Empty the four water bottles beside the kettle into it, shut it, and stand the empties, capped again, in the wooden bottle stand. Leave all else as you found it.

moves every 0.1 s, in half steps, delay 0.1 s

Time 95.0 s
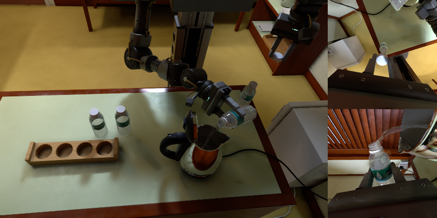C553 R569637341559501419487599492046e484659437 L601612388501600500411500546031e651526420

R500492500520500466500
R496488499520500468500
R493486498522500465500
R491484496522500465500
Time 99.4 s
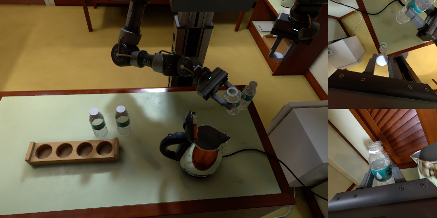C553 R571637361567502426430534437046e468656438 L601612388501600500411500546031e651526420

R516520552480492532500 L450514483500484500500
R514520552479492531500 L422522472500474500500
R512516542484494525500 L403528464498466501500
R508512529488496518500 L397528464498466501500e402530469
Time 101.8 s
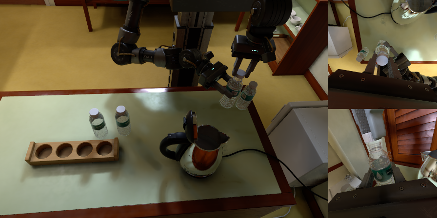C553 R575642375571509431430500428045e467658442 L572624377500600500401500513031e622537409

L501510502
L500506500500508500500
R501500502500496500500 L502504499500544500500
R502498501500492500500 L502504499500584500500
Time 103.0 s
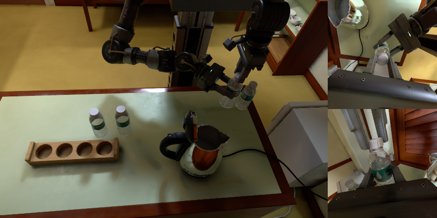C553 R576642375582509443443500418045e459650434 L572626377499600501516499599031e618528414

R499498504498488501500 L502502499499610498500e486490508
R499498502498488501500 L501502498498608499500e490498503
R501498504500488500500 L503502497498610499500
R501498504500488500500 L503502497498608499500e496500499
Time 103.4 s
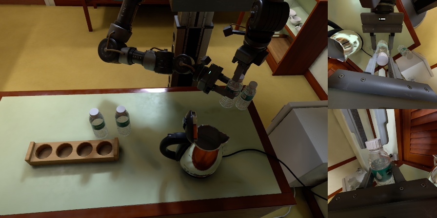C553 R575642375586509450450500413045e456647430 L572626378499600501582500557031e616526415

R499498504498488501500 L501502498498610499500
R499498504499488502500 L501502498498610499500e498502499
R502498506500488500500 L501502498498608499500e501506498
R501498504500488500500 L501502498498608501500
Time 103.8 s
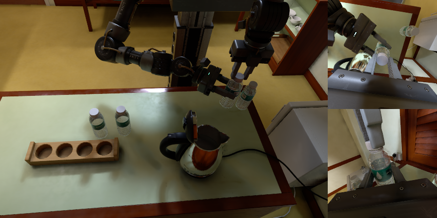C553 R575642376590509458458500409045e454644428 L572626378499600501598501480031e616527414

R501498504499488502500 L501502498498608501500e496500501
R501496504499488502500 L501502498498608499500
R501498504500488500500 L501502498498610501500e498502499
R501498504500488500500 L499502498498610501500e501504498
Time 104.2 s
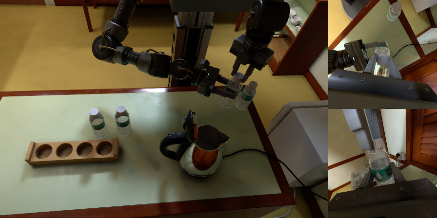C553 R576642376593509466465500406045e453641425 L572626378500600501554501416031e616526415

R501498504501488502500 L501502498498608501500e498502499
R503498503500488500500 L501502498498610501500e498500499
R501498504500488500500 L499502498498610501500e501504498
R501498504500488500500 L500502500498610501500e498502499
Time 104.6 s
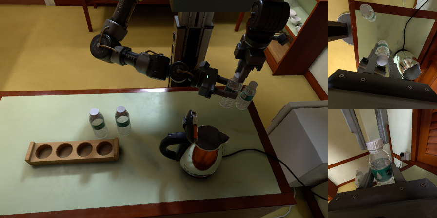C553 R576642377596509474474500404045e452638423 L572626377500600501477501403031e616527415

R501498502501488502500 L500502500498608501500e500502500
R501498502501490502500 L499502498498606501500
R502498501500492500500 L500502500500592500500
R502496501500492500500 L500502500500572500500
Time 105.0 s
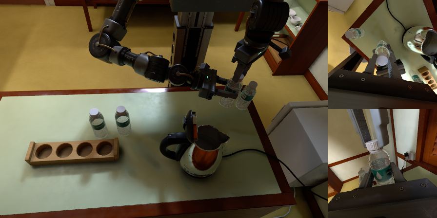C553 R576641377598509481481500402045e452636421 L572626377499600501416500446031e615525416

L500502500498542501500
hold
R501498502 L499502502500508500500
hold
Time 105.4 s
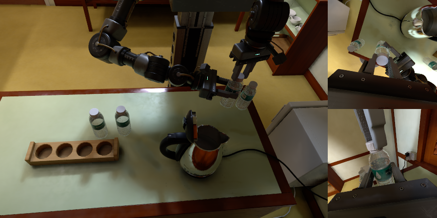C553 R576641377598510482482500402045e452636420 L572626377500600500406500467031e614524416

R501498502500494500500 L499504502500506500517
hold
hold
hold
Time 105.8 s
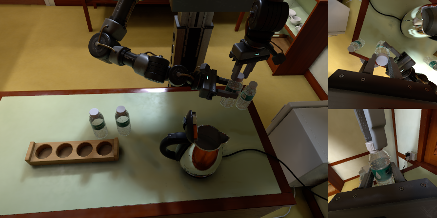C553 R576641377598509484484500401045e453635419 L572626377500600500405500469048e614524416

hold
L500500500
L500496500
R500504500 L500476500
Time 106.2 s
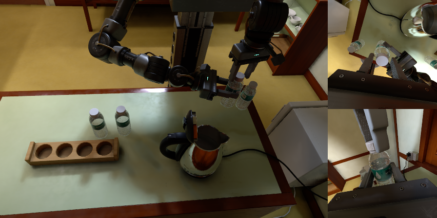C553 R576641377598509484484500401045e453635419 L572626377500600500405500470048e614524416

R498508501 L502458501
R490512501500504500500 L508468506
R477516498500510500500 L514492513500498500500
R450518493500520500500 L532516525500496500500
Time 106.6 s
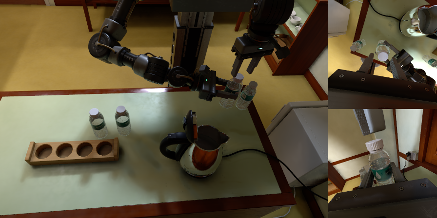C553 R574643377598510482482500402045e451636422 L573620378500600500405500469048e616521419

R426516487500528500500 L549534536500496500500
R413514484499534498500 L561548548500496500500
R409516485498536499500 L566556552500496500500
R405516487498538501500 L569560554500494500500
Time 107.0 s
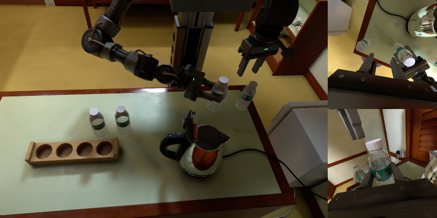C553 R559647374592509462462500408045e439638435 L584628386500600500406500467048e628522418

R405516487500538500500 L568558552500494500500e574540482
R405516485500538500500 L563556549500494500500e583556479
R403516485500538500500 L562554545e576560483
R405514487499538498500 L547540535500496500500
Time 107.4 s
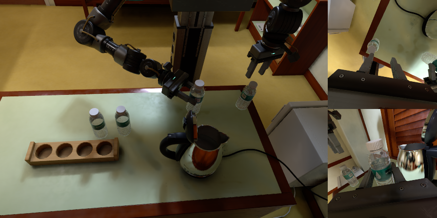C553 R538650371578510438438500421045e429637449 L598641397500600500407500463048e644532414

R403514487498538499500 L529524523
R399516488498538501500 L511510511
R399518488500538500500
R407524486499534498500 L500500500
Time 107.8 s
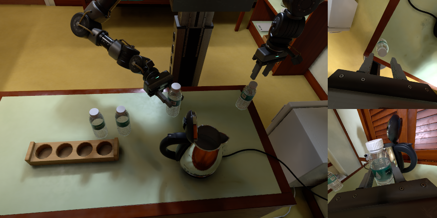C553 R514654369556509418417500444045e424637461 L603646401500600500408499461048e648535414

R417536485500528500500
R433554481500518500500
R451566480500510500500
R469558484
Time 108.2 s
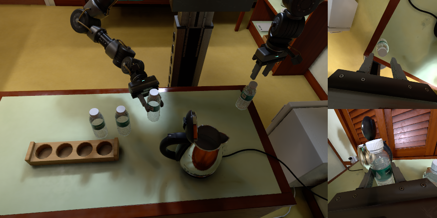C553 R500662365544509411410500456045e424638466 L603646401500600500408500461048e648535414

R482538488
R492520494
hold
hold
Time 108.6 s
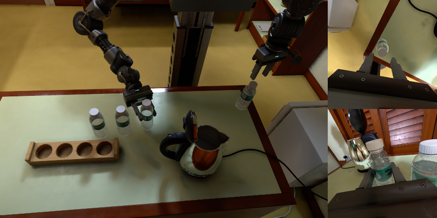C553 R497670363543509410410500456045e425640466 L603646401500600500408500461048e648535414

hold
R500502500 L500516500
R500508500 L500532500e504536484
R500516500 L500548500502500499500e508558477
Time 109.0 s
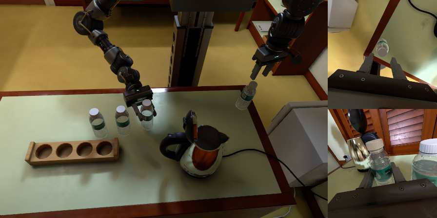C553 R497670364543509410410500456045e425640466 L603648401500600500408500461048e648538412

R500520500 L502556499e502560477
R500516500 L500546500e500544484
R500510500 L500528500
L501512502
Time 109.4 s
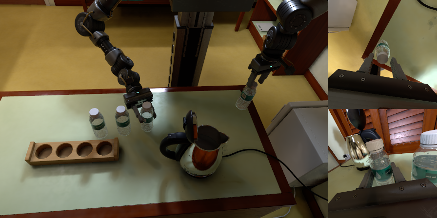C553 R497674363543509410410500456045e427641466 L603658401500600501408500461048e649548409

hold
hold
R500500500500500500522 L500500500500500500460
L500500500500500500460
